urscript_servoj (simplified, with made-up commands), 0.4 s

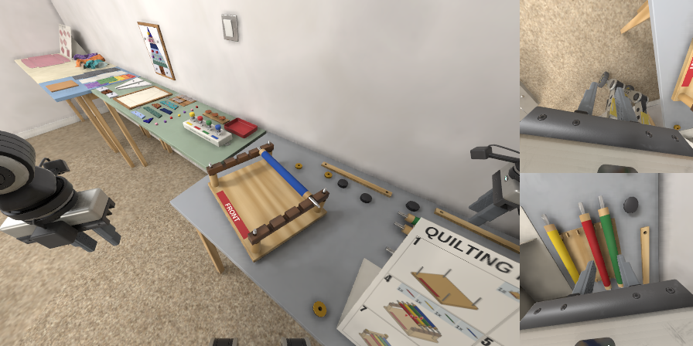R joints 77 89 -86 91 -90 81 -46, 362 -525 143, 0 1 -100, 75 -66 0, 39. L joints 88 88 -93 138 86 -87 68, 280 310 175, 0 0 -100, 29 -96 0, 32. Torso joints 428. Base. Head 0 45. Camera 121 0 523, 71 0 -71, 0 -100 0
right: servoj([1.3502, 1.5484, -1.5067, 1.5916, -1.5707, 1.4111, -0.8100])
right: rq_move(164)
left: servoj([1.5387, 1.5306, -1.6191, 2.4139, 1.5064, -1.5210, 1.1793])
left: rq_move(180)
set_torso([0.428])
set_base([0.000, 0.000, 0.0000])
set_head([-0.0015, 0.7860])

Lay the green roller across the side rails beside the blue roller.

right: servoj([1.3128, 1.5828, -1.5183, 1.5038, -1.5538, 1.3629, -0.9505])
set_base([0.000, 0.000, 0.0003])
